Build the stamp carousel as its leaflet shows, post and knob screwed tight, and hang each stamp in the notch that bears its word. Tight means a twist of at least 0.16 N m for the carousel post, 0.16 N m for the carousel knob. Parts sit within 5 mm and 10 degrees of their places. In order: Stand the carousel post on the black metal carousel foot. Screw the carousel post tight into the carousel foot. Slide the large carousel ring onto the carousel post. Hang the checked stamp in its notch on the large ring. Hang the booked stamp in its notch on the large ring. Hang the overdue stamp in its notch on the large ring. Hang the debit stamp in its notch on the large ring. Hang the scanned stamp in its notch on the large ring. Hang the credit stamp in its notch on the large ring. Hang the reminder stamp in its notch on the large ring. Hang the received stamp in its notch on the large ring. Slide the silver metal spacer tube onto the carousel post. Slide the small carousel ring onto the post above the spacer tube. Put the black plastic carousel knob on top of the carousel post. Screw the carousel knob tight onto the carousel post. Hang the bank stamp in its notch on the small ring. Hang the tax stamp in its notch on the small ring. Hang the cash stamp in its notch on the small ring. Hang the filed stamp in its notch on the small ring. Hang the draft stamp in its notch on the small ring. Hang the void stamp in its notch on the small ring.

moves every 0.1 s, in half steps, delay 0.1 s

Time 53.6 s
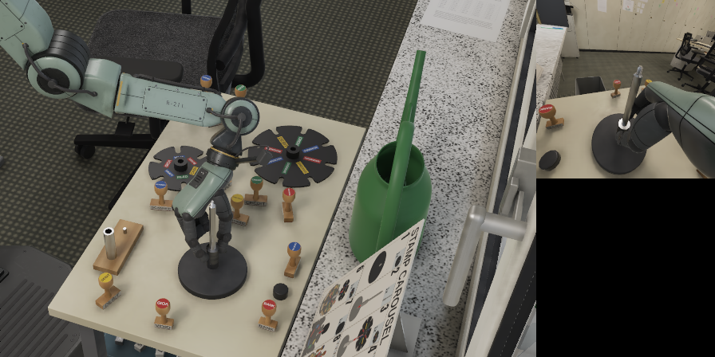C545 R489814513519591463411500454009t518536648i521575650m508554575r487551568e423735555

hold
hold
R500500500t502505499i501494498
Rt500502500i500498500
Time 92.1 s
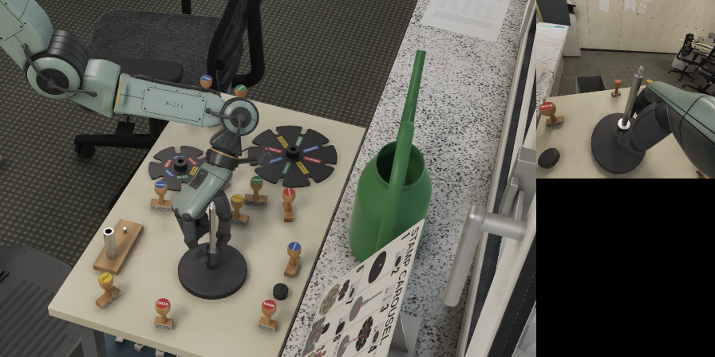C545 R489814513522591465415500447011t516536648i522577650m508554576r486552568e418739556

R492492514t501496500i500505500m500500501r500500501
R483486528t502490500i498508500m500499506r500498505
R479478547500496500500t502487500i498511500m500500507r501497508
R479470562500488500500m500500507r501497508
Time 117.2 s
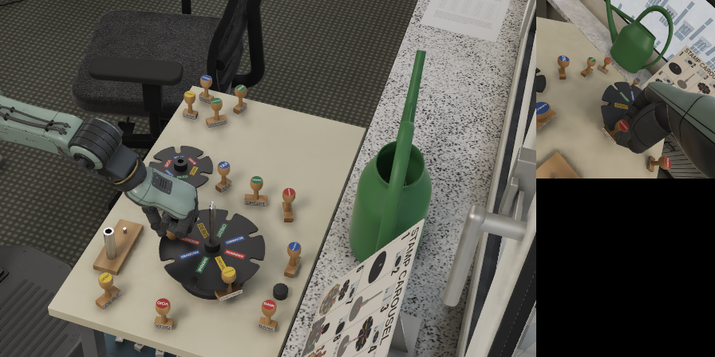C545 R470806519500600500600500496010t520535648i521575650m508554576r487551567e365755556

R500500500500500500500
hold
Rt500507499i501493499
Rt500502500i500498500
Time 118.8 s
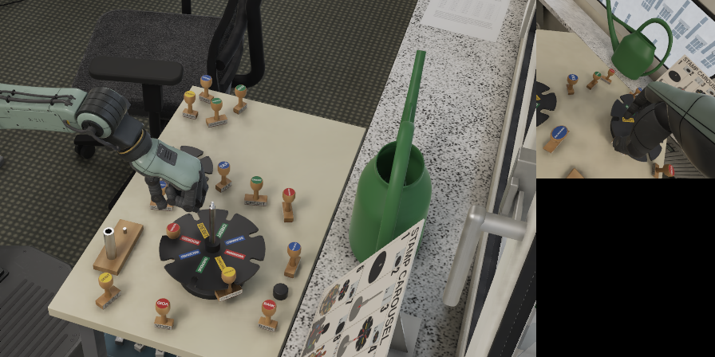C545 R473800536500600499599500489027t520524649i519588650m508552587r487548578e360755558

R513500597503518500500
R514502595503518500500
R513502594501518498500
R513502597501520498500
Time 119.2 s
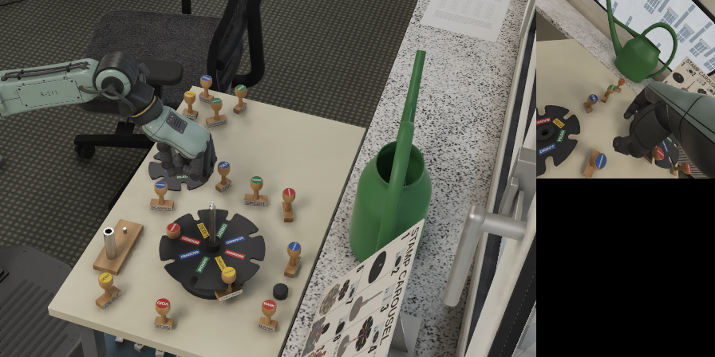C545 R476800557500600499597500474027t520524649i519588650m508552589r487548579e361755557

R513504600502520501500
R515504601502520501500
R515504601502520501500
R515504601502518501500
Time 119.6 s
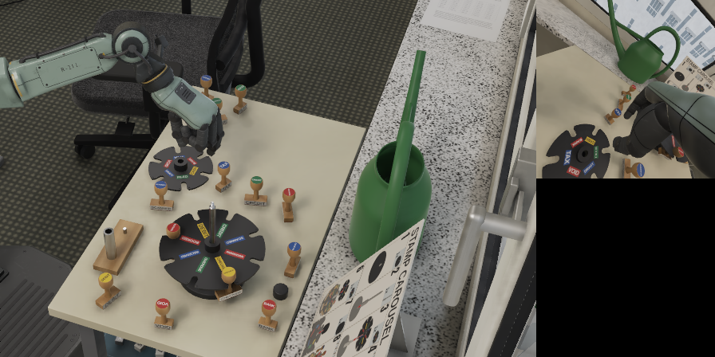C545 R479801579500600499591499459027t520524649i519588650m508552589r487548579e371754560

R515506601503518500500
R515506601503520500500
R516506599502520501500
R516506599502516501500
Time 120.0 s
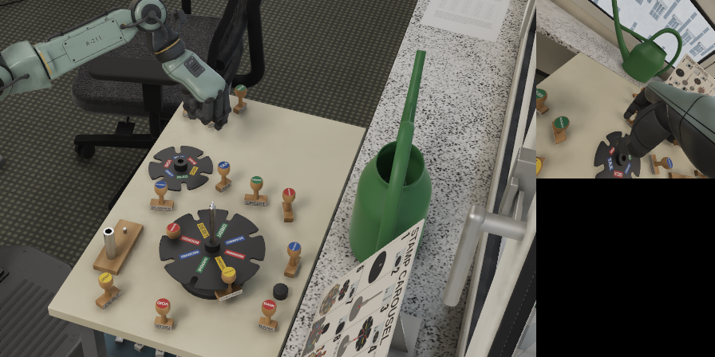C545 R483802602501600500584499445027t520524649i519588650m508552589r487548579e384752571

R516506596502512501500
R513504581500508500500
R509502560500504500500
R506506535
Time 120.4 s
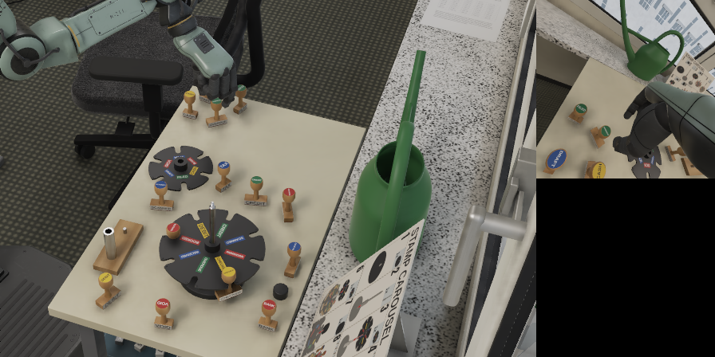C545 R486804621500600499579499438027t520524649i519588650m508552589r487548579e394747583

R503512512
R500512500
hold
hold
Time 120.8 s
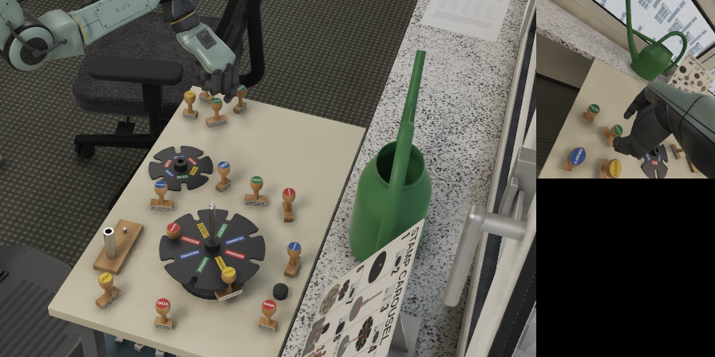C545 R487806625500600499579499438027t520524649i519588650m508552589r487548579e395746584

hold
hold
R501508498t500502500i500496500
R501518498t500506500i501493500
R501528498t500509500i501490500
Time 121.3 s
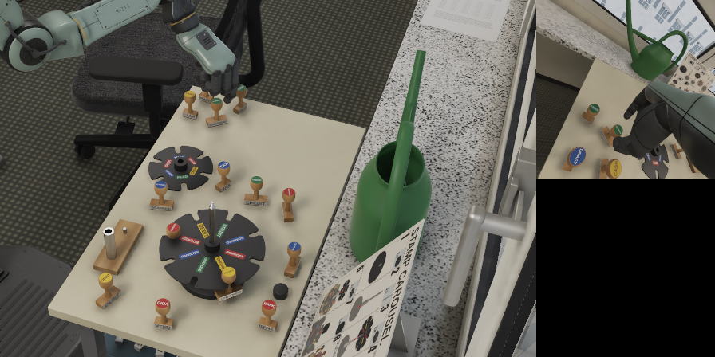C545 R487807624500600500579500438025t520525649i520586650m508552589r487548579e395746584

R501532498t500510500i501489500
R500524500502500501500t500510500
R500514500t500509500i501494500
Rt500499500i501497499
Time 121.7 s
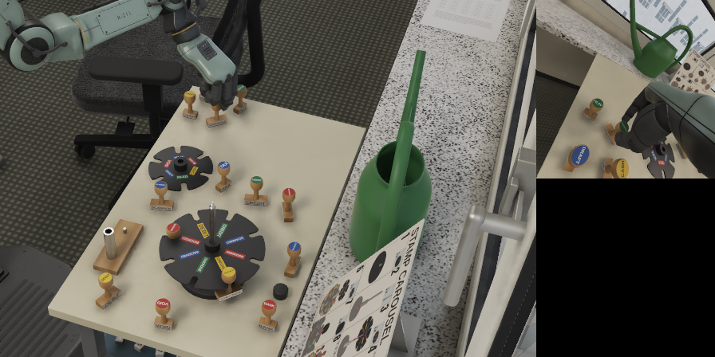C545 R487813624500600500579500438010t520535649i521577651m508552590r487548579e395746584

R498500499t500502499i501492498m500500498r500500499
R498488499t500507497i501489496m500500496r500500496
R498472499t501510497i501491497
R491448495500502500500t501512497i501490498m500500496r500500496
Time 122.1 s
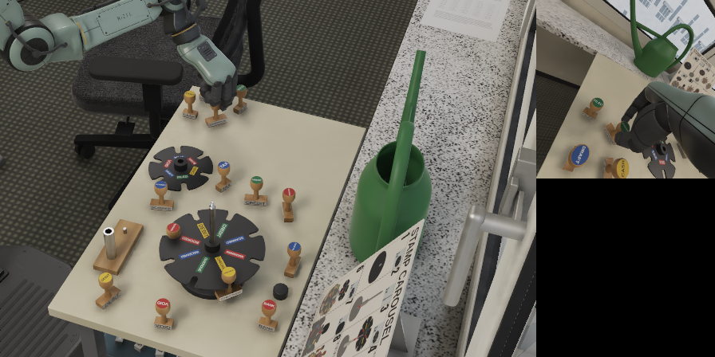C545 R487811624500600500579500438010t519534649i521574650m508552587r487548577e395746584

R480428487500504500500m500500496r500500497
R478416467500506500500m500500496r500500497
R478414447499508502500t502510498m500500496r500501497
R482424430499510502500
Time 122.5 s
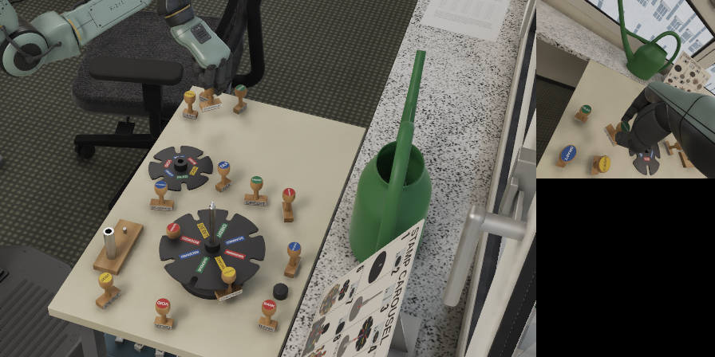C545 R483795619500600501576500435010t519535648i521574651m508553582r487548573e390749579

R485434419499514502500m500500496r500501497
R486444408499516502500
R489454400499516502500m500501497r500501497
R492460397497516500500
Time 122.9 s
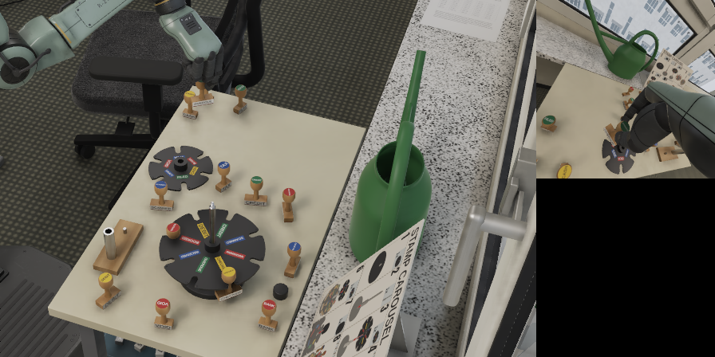C545 R479781600500600501569501428010t520534649i521574651m508553578r487550569e387751572

R495466397497514500500
R496472395499514502500m500501499r500502499
R496476392499516502500
R498480392497516500500
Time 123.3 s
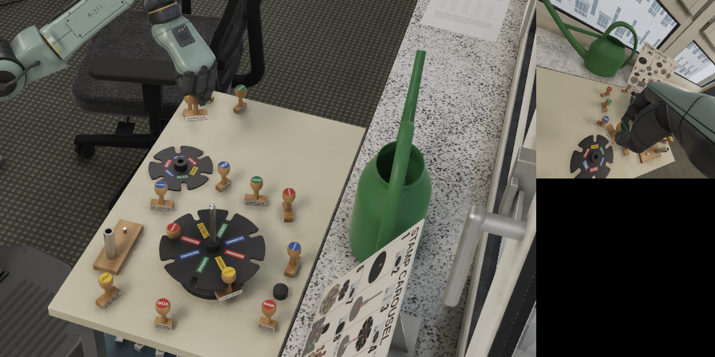C545 R478774577500600502561501421011t520534649i521574651m508554576r487552567e384752566

R498484392497516500500
R498484392497516500500
R500486390497516500500
R500490390497516500500
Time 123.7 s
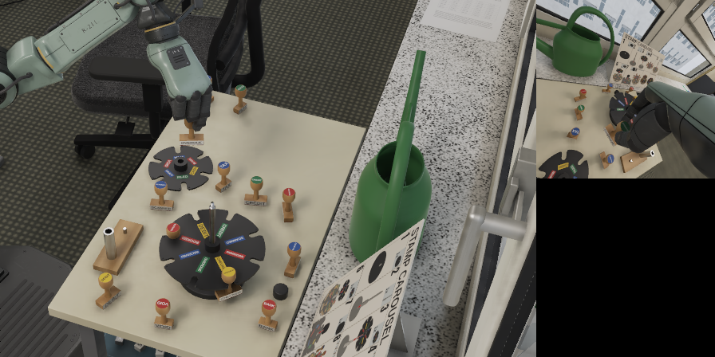C545 R477770553500600501551501414011t520534649i521574651m508555576r487552567e384753561

R500492390498516499500
R501494389498516499500
R502498390497516500500
R501504392497516500500
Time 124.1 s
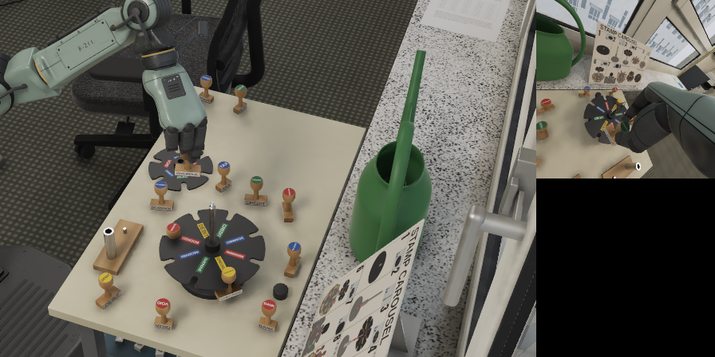C545 R477768529500600502541502409011t520534649i521574651m508555576r487552567e386752556

R501510392497514500500
R501518392496514499500
R501526394497516498500
R502540400498516499500
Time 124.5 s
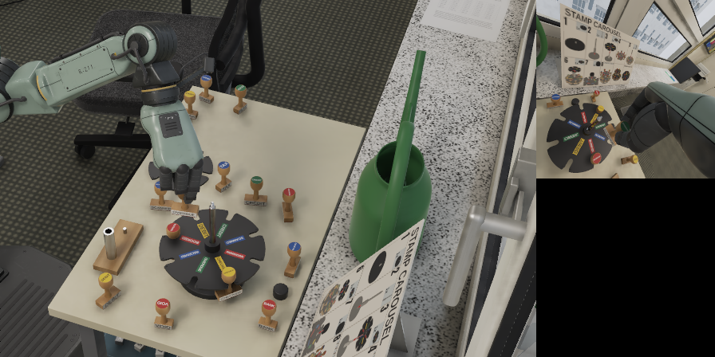C545 R477772505500600501530501405011t520535649i521574651m508555576r487552567e389751550

R506556408497514500500
R507574427497512500500
R505588445498510499500
R503594470497508498500
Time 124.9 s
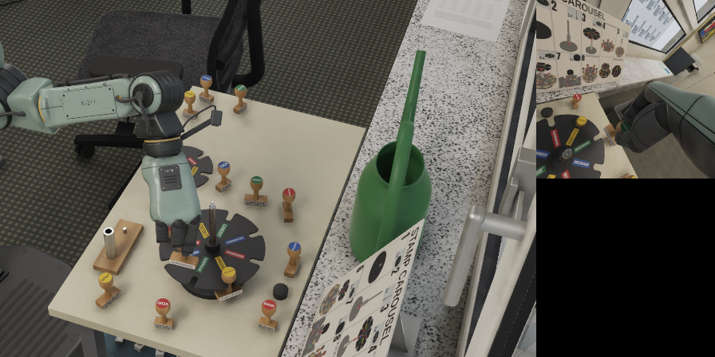C545 R478786487499600502520502402011t520535649i521574651m508555576r487552567e391750546

R505590491
R504568501
R502540504
R502518504
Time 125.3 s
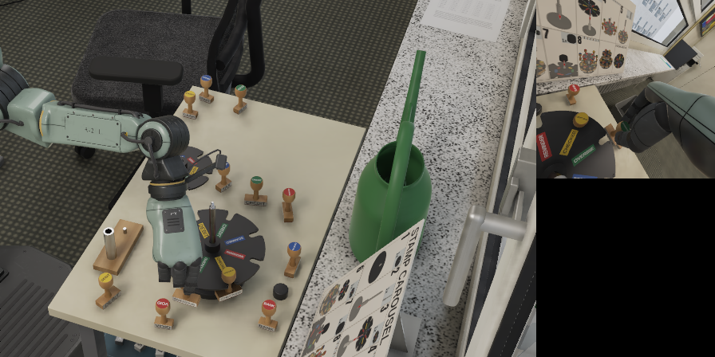C545 R479802484500600501518501402011t520535649i521574651m508555576r487552567e390750546

R500506503
hold
hold
hold
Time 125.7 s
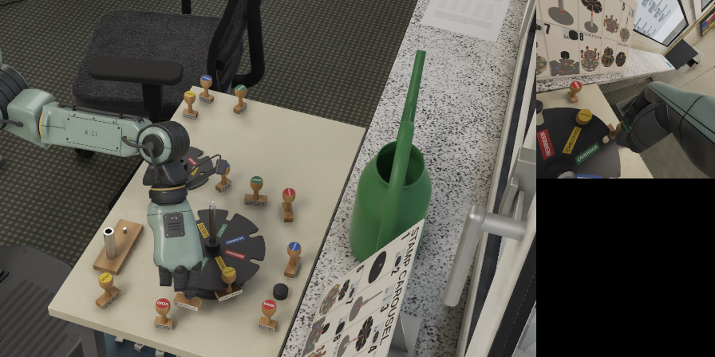C545 R479804485500600500518500402011t520535649i521574651m508555576r487552567e390751546

R503502510500502500500
R505502519500504500500
R509504525500504500500
R512504527
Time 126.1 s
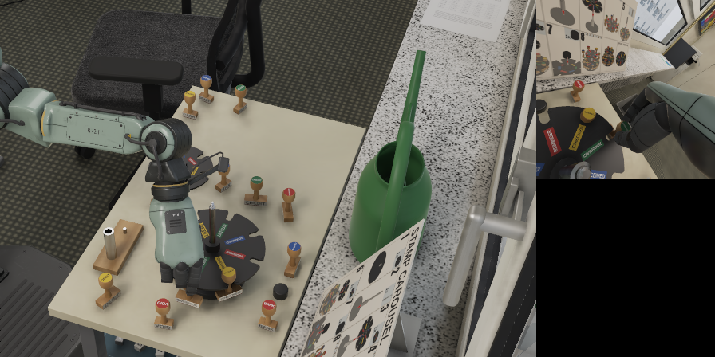C545 R480804488500600500516500401011t520535649i521574651m508555576r487552567e390751547

R509504525500502500500
R507504521
R505508514
R502510507
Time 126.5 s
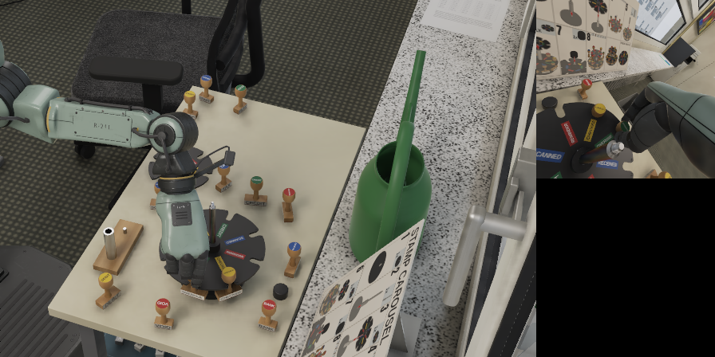C545 R482806493500600500515500401011t520535649i521574651m508555576r487552567e391750548

hold
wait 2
Rt501505499i501495499
Rt499500500i500499500
Rt500499500i500501500
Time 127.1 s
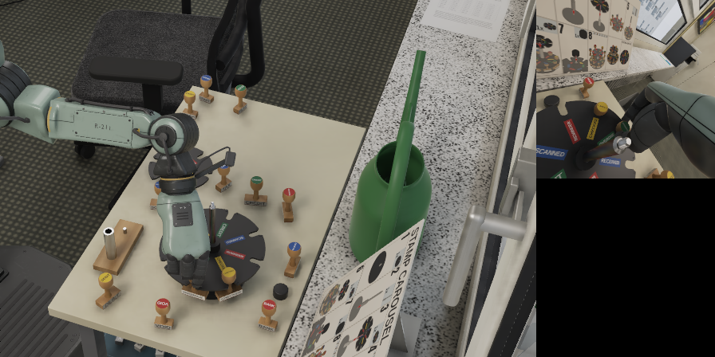C545 R482806493500600500515500401011t520534649i521575651m508555576r487552567e391750548

R500496500
R500484500t501499500i500501500
R498470499i500501500
R493470499t500496500i499505500m500500501r500500501
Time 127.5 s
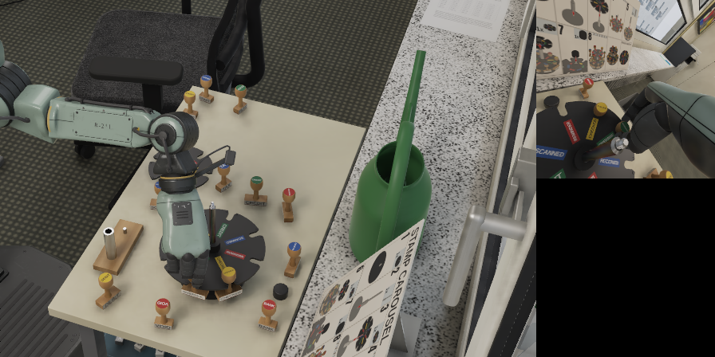C545 R482804493500600500515500401014t520533649i521576651m508555576r487552567e391750548

R480478500500498500500t500493500i499509499m500501504r500498505
R453492499500494500500t500490500i499511499m500498508r500499506
R424502496499492502500t499493500m500498509r500499506
R407508496500490500500t499497500r500499506
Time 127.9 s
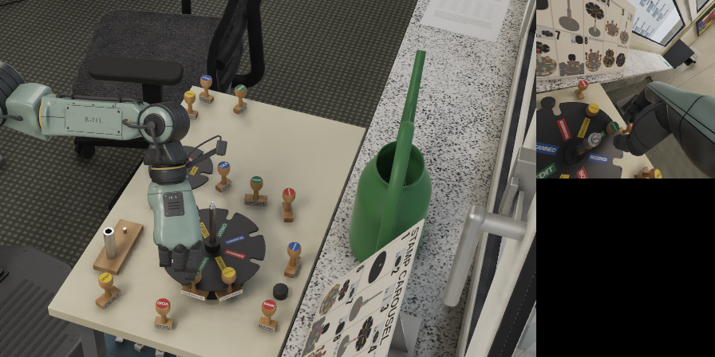C545 R474800493500600500518500402026t520524649i520586650m508553582r487551572e381753551

R402512499500488500500t500501500r500498505
R401514503500490500500m500500503r500498504
R401512506500490500500t500501500
R418510507499492502500
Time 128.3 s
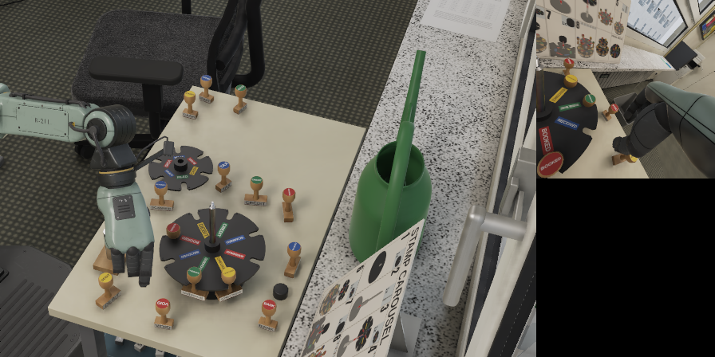C545 R452803493501600500526500403027t520524649i520589650m508552587r487548579e360755559

R439508506499496502500m500500502r500500501
R468510503
R489514501
R500510500
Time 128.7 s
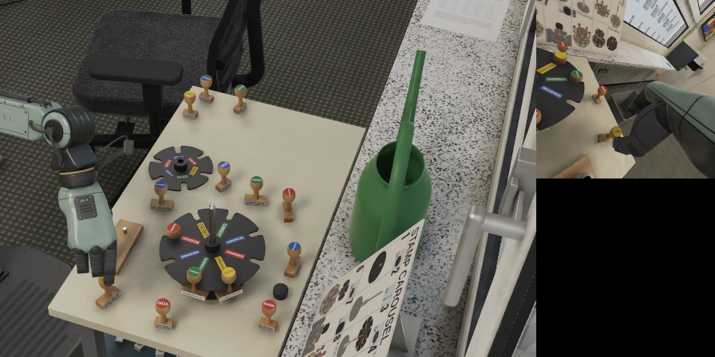C545 R441805494500600500529500404027t520524649i520589650m508552590r487548580e353754563

hold
hold
hold
hold
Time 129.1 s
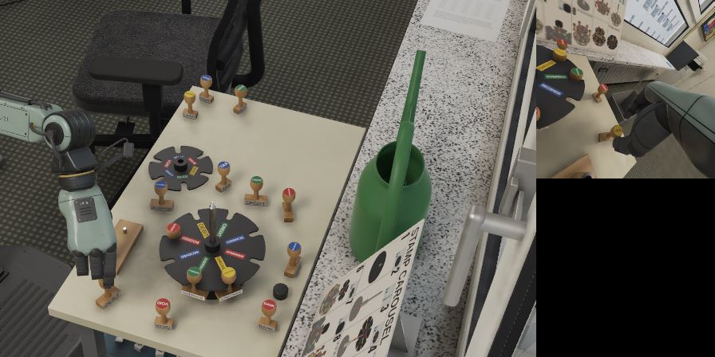C545 R441805494500600500529500404027t520524649i520589650m508552590r487548580e353754563

R500510500t500503500i500498500
R500520500t500506500i500495500
R498528499t500509500i501492500
R500532500t500510500i501490500
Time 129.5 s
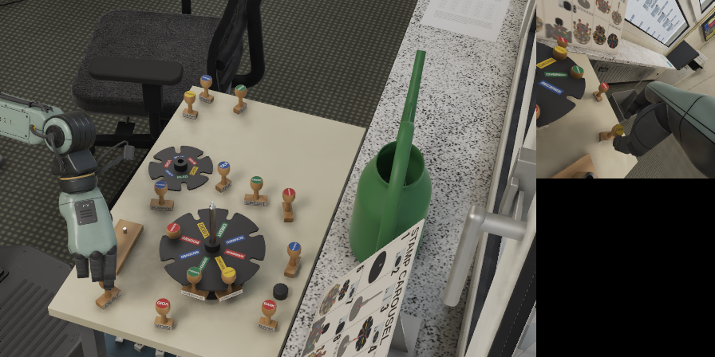C545 R441808494500600500529500404022t520528649i520585650m508552590r487548580e353754563

R500526500t500511500i501489500
R500516500t500501500i500497500
Rt500504499i500496499m500500498r500500499
Rt501508497i501493497m500499496r500500496
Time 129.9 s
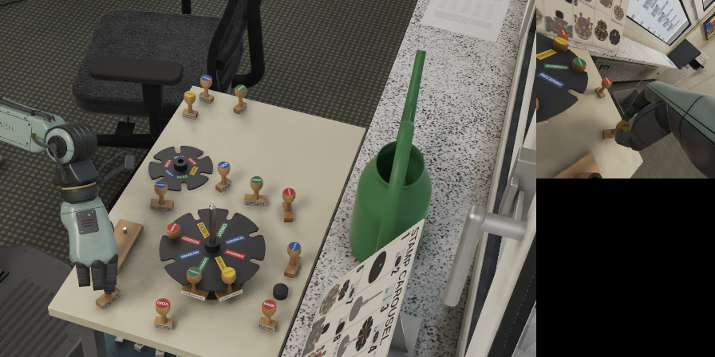C545 R441813494500600500529500404011t519535649i521577650m508552590r487548580e353754563

R500490500t501510497i501492498
R503476502501498498500t501510498i502491498m500500496r500500496
R511462511501490498500i501491498m500500496r500500497
R520454520500480500500m500500496r500500497
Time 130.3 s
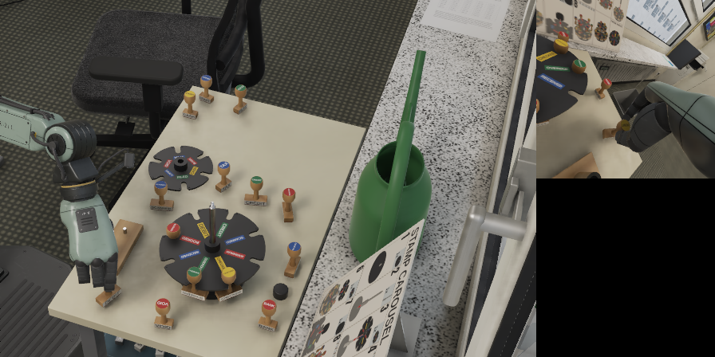C545 R442810495501600500530500405009t520537649i521577650m508552585r487548575e352754563

R524454524500464500500m500500496r500501497
R523458526502450501500
R521462529502444501500m500500496r500501497
R519466530500442500500
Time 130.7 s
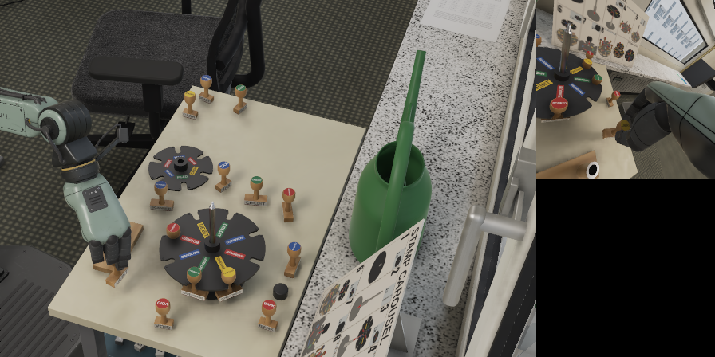C545 R447800500500600500558500418009t520537649i521577650m508552580r487549572e351754564

R519470530501442498500t500509497m500501497r500501497
R520474533501442498500
R520476536501442498500
R518478539501442498500m500501499r500501499
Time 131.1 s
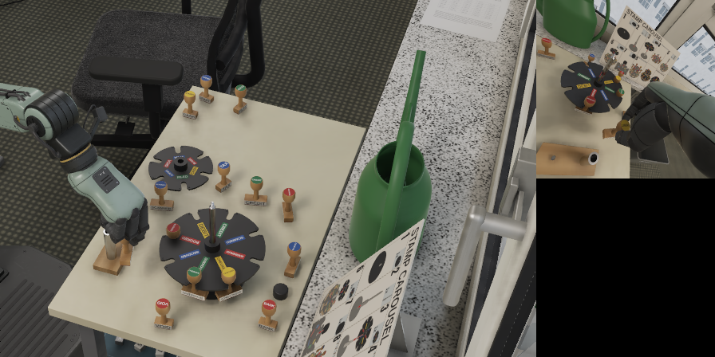C545 R451794508500600500588500452009t520537648i521577650m509553577r487550568e352754565

R516484541500440500500
R515488542502442501500
R514490544503442500500
R515492545503442500500
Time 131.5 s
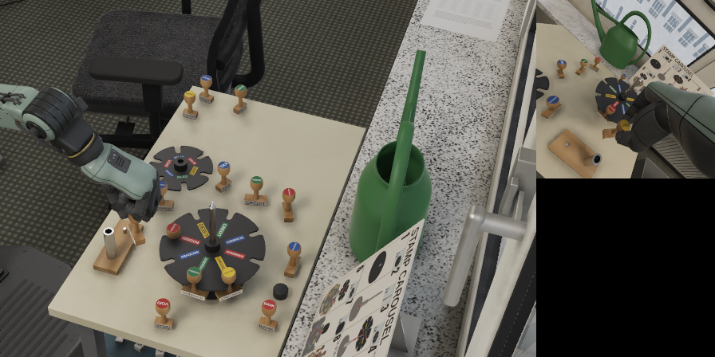C545 R454790517500600499600500495010t519537648i521577650m509554576r487551568e357754562

R513496545503442500500
R513500545503442500500
R513502545502442501500
R515504545502442501500
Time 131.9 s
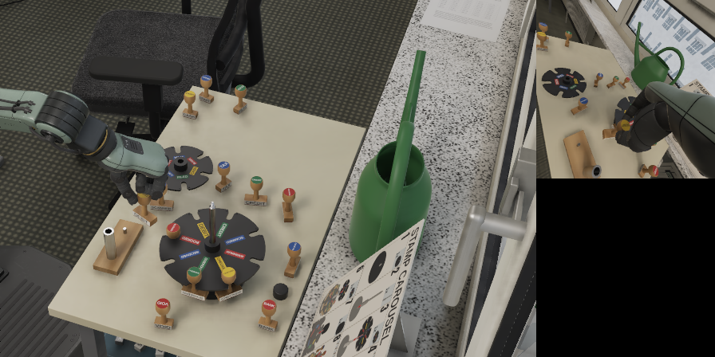C545 R457789528500600499592500539010t519537648i521577650m509554576r487551567e364755557

R519508543502442501500
R521510542503440502500
R526514538503442502500
R531520532503442500500
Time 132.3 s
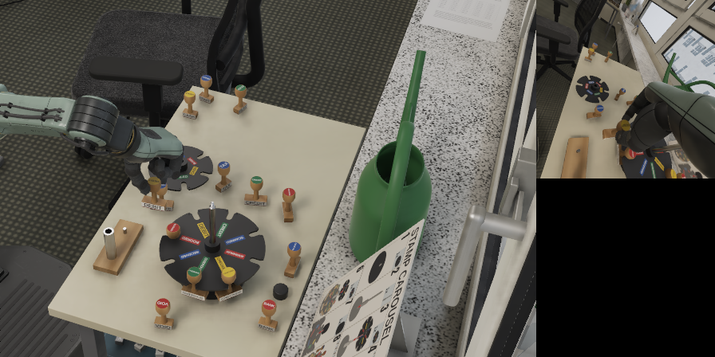C545 R462791537500600499565501576010t519537648i521577650m509554576r487551567e375754551

R536526523503442500500
R541530512502446501500
R546536500500458500500
R547540491500472500500
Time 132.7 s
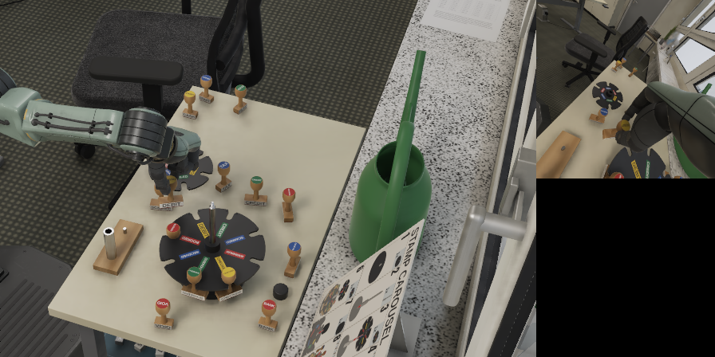C545 R470798541500600500528500596010t519537648i521577650m509554576r487551567e391750545

R536532490500486500500
R520518490
R508506493
R501500498
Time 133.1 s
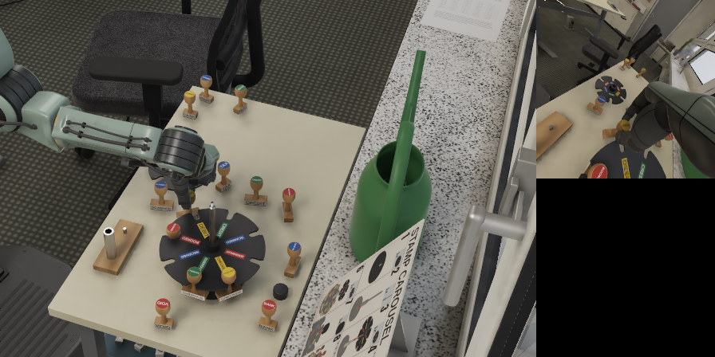C545 R477804539499600500519500598010t519537648i521577650m509554576r487551567e398748542

R500500500
hold
hold
hold
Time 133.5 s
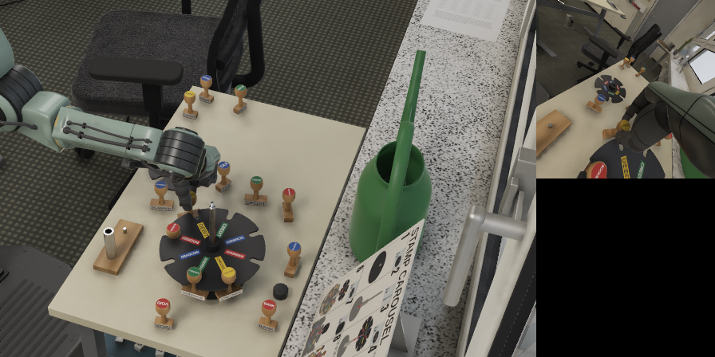C545 R477804539500600500519501598010t519537648i521577650m509554576r487551567e398748542

R505500491
R510500480501498498500
R514500475501494498500
R514502473500494500500
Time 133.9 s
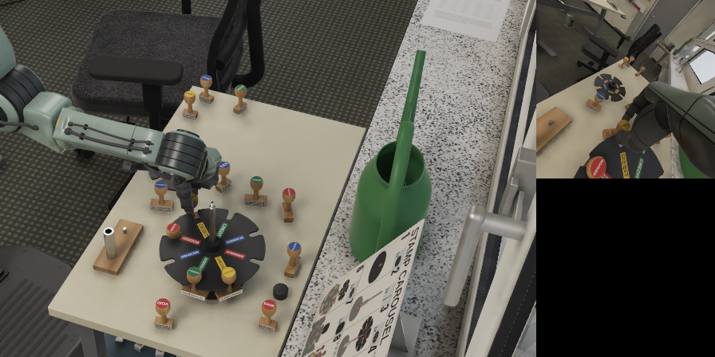C545 R478804536500600500518500598010t519537648i521577650m509554576r487551567e401746540

R511504476
R509504479
R505506487
R502508494
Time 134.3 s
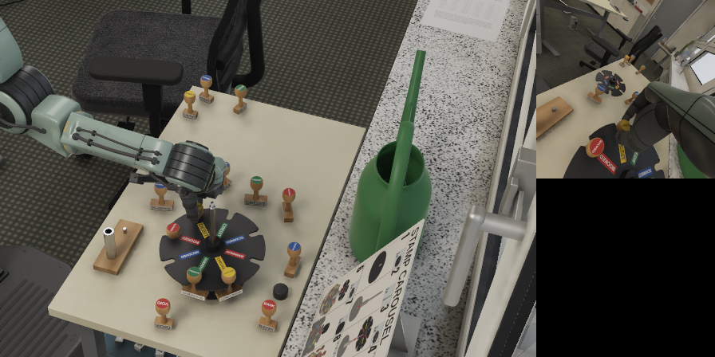C545 R481805531500600500516500599010t519537648i521577650m509554576r487551567e404744537

R501506498
hold
hold
hold
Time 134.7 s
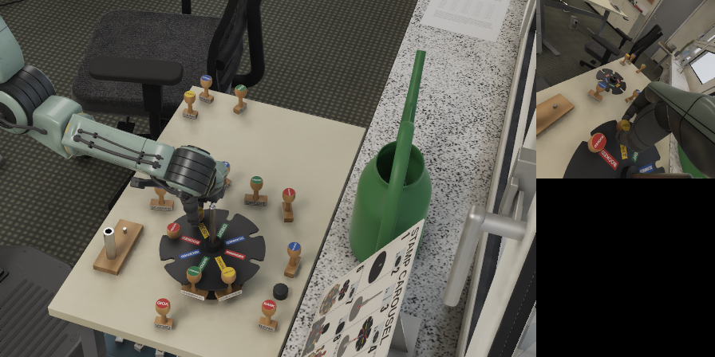C545 R481806531500600500516500599009t519537648i521577650m509554576r487551567e404744537

Rt501507499i501492498
R500500500500498500500t500503499i500497499
Rt500499500i500501500
R500496500
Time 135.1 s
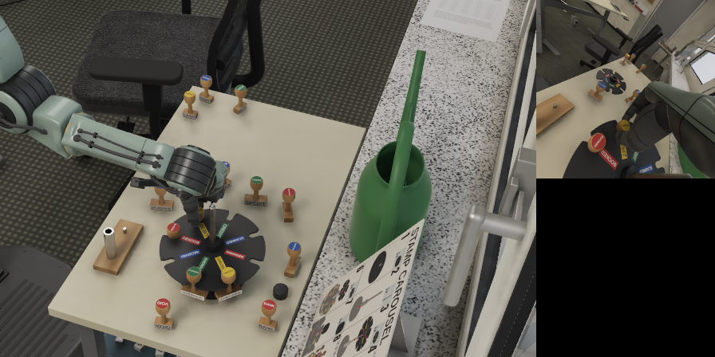C545 R481806531500600500515500599010t519536649i521577650m509554576r487551567e404744537

R500482500i500501500
R499468502t500499500i500501500
R492468507t500497500i500503500m500500501r500500501
R483476515t500493500i499506500m500499506r500498506
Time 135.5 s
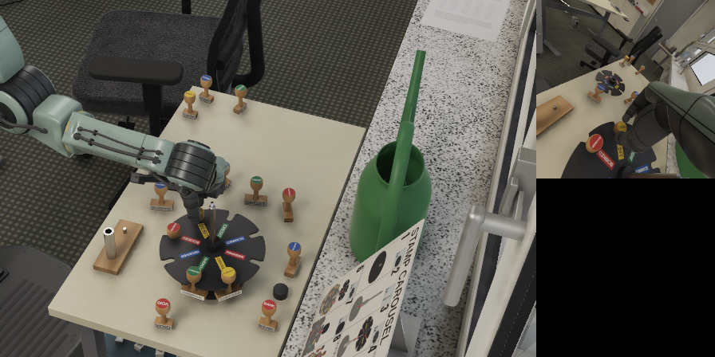C545 R481801531500600500515500599012t519535648i520579650m509554576r487551568e403744538

R463486537t500490500i499509500m500498509r500499506
R443496560m499498509r500499507
R434508575m499500507r500499506
R435520579m500500503r500499505
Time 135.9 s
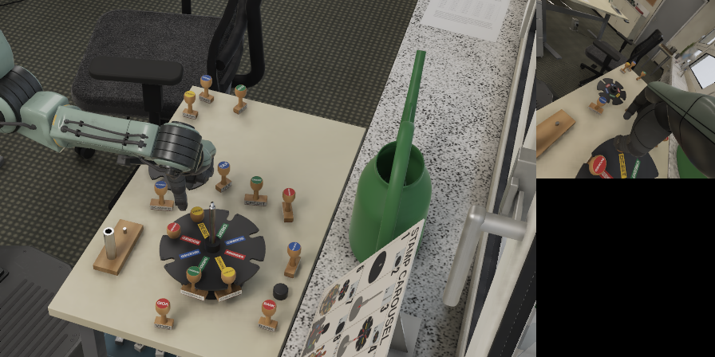C545 R471799541500600500515500599025t519525648i520588650m508552586r487550575e391750546

R449524569502498501500m500501502r500499503
R464522553m500501502
R481520528
R493518509m500500501
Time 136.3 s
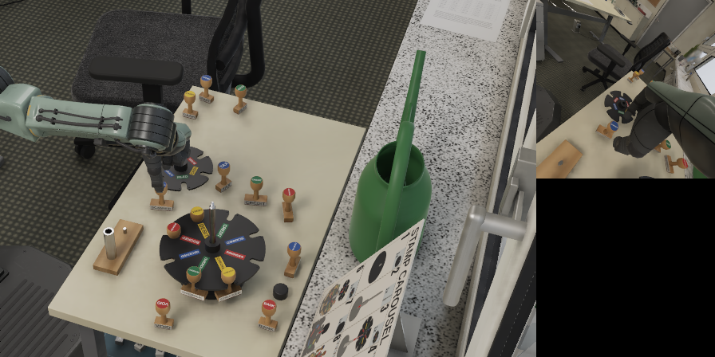C545 R461804555500600500514500599027t519524648i520589650m508553589r487548579e381753551

R499510502
hold
hold
hold
hold
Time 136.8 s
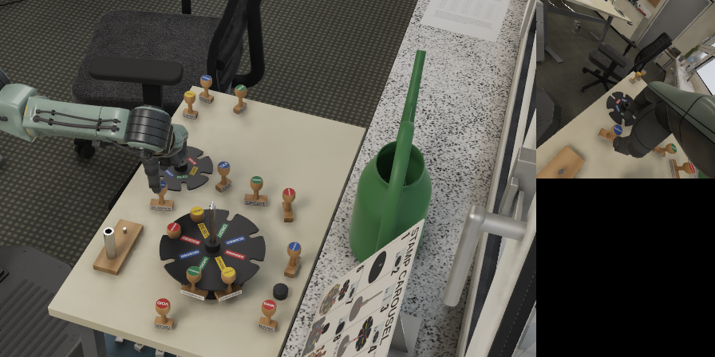C545 R461805555500600500514500599027t519524648i520589650m508552589r487548579e380753551

R500510500t500503500i500496500
R500520500t500506500i500493500
R500528500t500509500i501490500
R501532498t500511500i501489500
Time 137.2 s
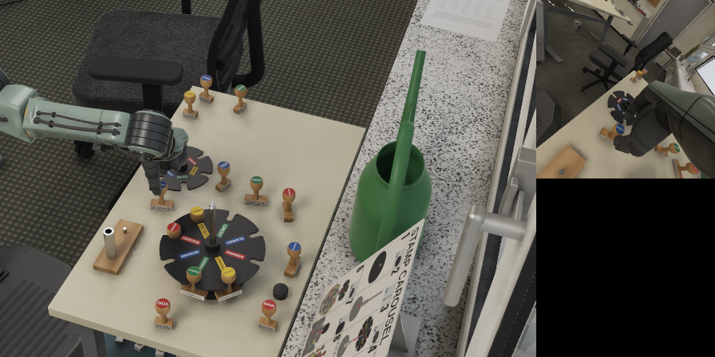C545 R461809555500600500514500599018t519530648i520582650m508552589r487548579e380753551

R500526500t500510500i501489500
R500516500t500508500i500494500
Rt500499500i500497499
R498502499t501503498i501493497m500500498r500500499
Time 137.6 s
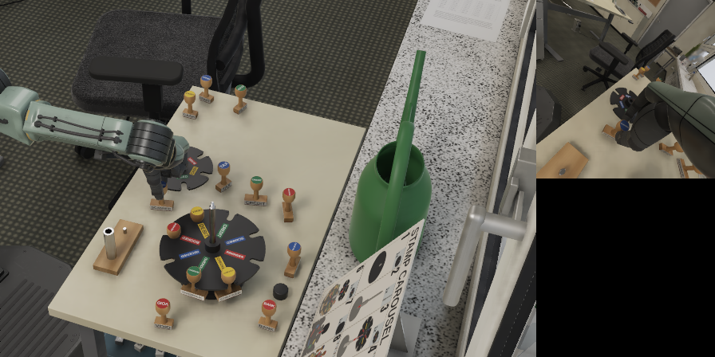C545 R461813555500600500514500599010t519535649i520577651m508552589r487548579e381753551

R498492499t502507497i502489496m500500496r500500496
R502478501500502500500t501508498i501493498
R512466501500504500500t500505499i500497500m500500496r500500496
R527462501500508500500t500504499i500498500m500500496r500500497
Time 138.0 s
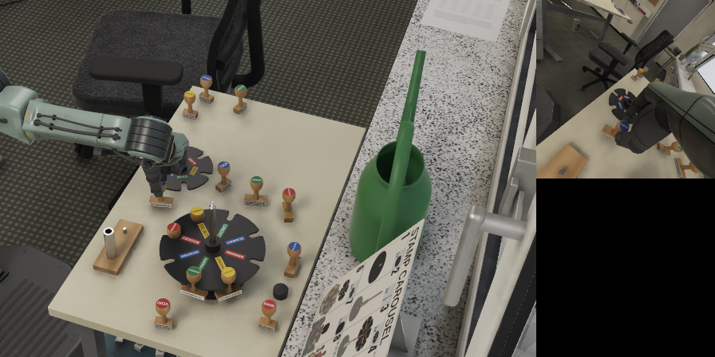C545 R462809555500600500516500599010t519534648i521575650m508553585r487548575e381753551

R556464490500524500500m500500496r500501497
R579470480500538500500
R591478475500546500500i501496499r500501499
R592486473500550500500t501505499i501495498m500500499r500501499
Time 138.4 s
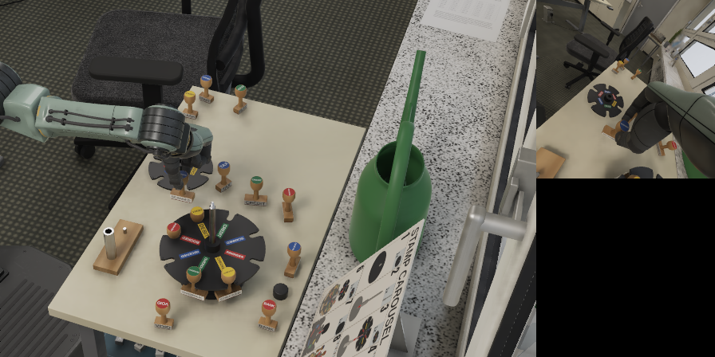C545 R478802552499600500541500591011t519534648i521576650m508553581r487549572e389751549

R592492470501552498500t501506499i501494498m500501498r500501498
R593494469500552497500t501507498i501494498m500501497r500501498
R591498465498552499500t501508498i501493498m500500497r500501497
R589500461500550497500t501509498i501492498m500500497
